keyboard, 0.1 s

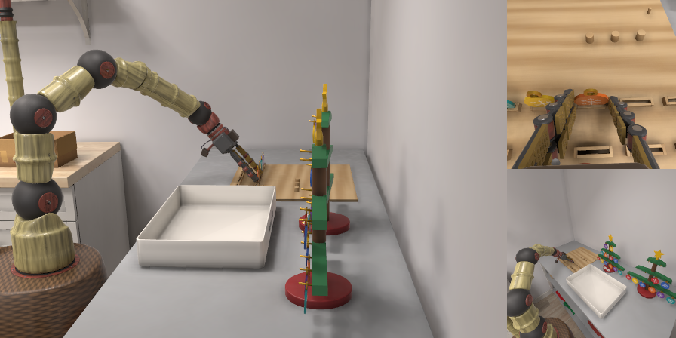R -13 529 1892, 64 76 -7, -10 0 -99, 47. Base. Camera 1410, -1 26 97, 100 3 0

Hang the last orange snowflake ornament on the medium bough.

> r8 x4
